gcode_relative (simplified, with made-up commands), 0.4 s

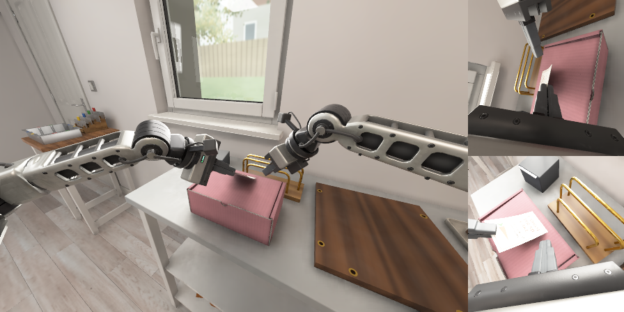R 525 83 999, 31 53 -79, 86 -51 0, 0. L 467 178 1010, 65 -49 -59, -64 7 -76, 0. Base. Head 21 26. Camera 126 33 1236, 84 33 -44, 36 -93 0

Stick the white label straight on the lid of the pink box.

T1 G91 G1 X5.0 Y64.7 Z-28.7 A0.0 B0.2 C-0.5 S0.0
T2 G91 G1 X-14.8 Y1.8 Z-28.5 A0.2 B0.1 C0.0 S0.0
